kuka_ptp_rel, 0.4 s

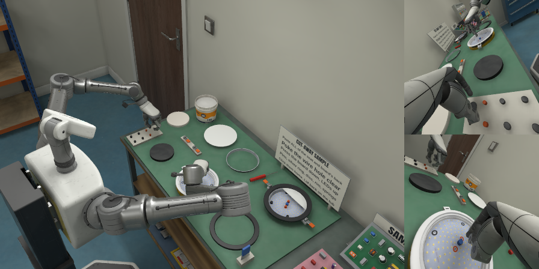R joints 88 58 -116 125 4 -42 105, 583 -73 68, 17 11 -98, 82 54 21, 0, tips 22 47 87, 19 52 135, 7 47 81, -11 44 71. L joints 62 77 -69 99 118 -50 -49, 622 351 63, 0 -1 -100, -33 94 0, 7, tips 17 -34 122, 18 -68 124, 7 -47 80, -11 -44 71. Torso joints 660. Base. Camera -202 -1000 1402, 49 57 -66, 76 -65 0

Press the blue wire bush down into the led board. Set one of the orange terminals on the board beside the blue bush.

R: PTP_REL {A1 -0.04, A2 0.18, A3 0.01, A4 0.04, A5 -0.03, A6 0.11, A7 -0.09}
L: PTP_REL {A1 0.01, A2 -0.08, A3 -0.02, A4 0.06, A5 -0.12, A6 0.07, A7 0.16}
L: GRIP(6.9)
